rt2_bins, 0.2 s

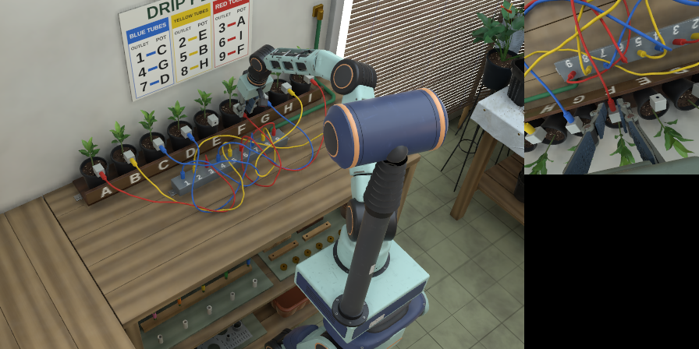R 717 -100 149, 33 0 -95, 2 100 0, 25. Base. Camera -536 780 1486, 54 -41 -73, -58 -82 4

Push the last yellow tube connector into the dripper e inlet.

0 121 124 150 128 128 115 208 128 128 128
